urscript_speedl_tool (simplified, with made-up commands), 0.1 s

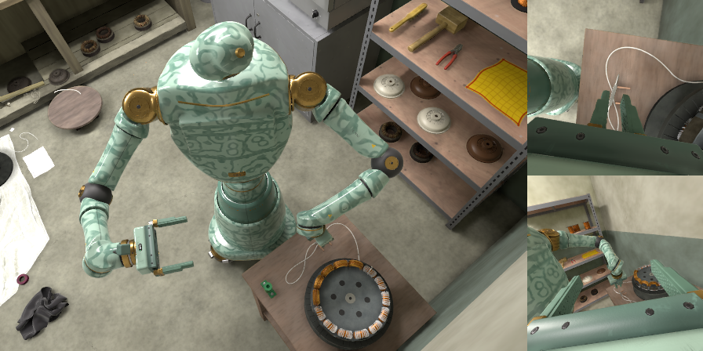R -246 941 332, 97 7 22, 22 2 -98, 110. L 140 1297 480, 27 94 20, 52 3 -85, 19. Base. Camera 1380, -4 88 48, 100 5 0

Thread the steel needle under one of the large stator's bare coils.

right: speedl(in_tool([0.000, 0.000, 0.000, 0.00, 0.00, 0.00]), a=5)
right: rq_move(0)
left: speedl(in_tool([-0.035, 0.008, 0.104, -0.04, 0.02, 0.18]), a=5)
left: rq_move(211)
set_base([0.000, 0.000, 0.00])
